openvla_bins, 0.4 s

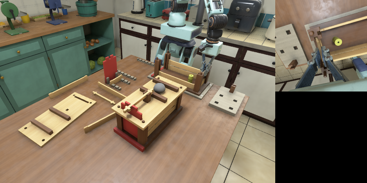R 386 -113 993, 1 80 61, -77 -38 51, 7. Base. Camera 625, 0 -80 -60

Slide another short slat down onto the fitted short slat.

128 146 141 128 128 128 0 128 128 128
